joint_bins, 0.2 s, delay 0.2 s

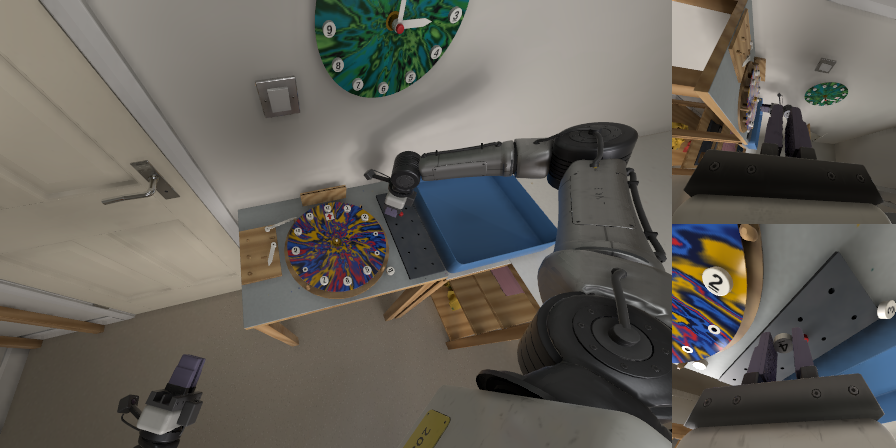R joints 68 79 -97 106 77 -64 9, 400 -474 55, 1 0 -100, 38 -93 0, 22. L joints 70 59 -124 117 81 43 -115, 418 163 118, 57 -82 2, -1 1 100, 8. Torso joints 468. Base. Head -43 59. Camera 209 -46 693, 37 -35 -86, -69 -73 0

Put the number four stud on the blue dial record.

127 127 127 140 120 126 88 0 128 128 128 128 128 128 128 24 128 128 128 128 128 128
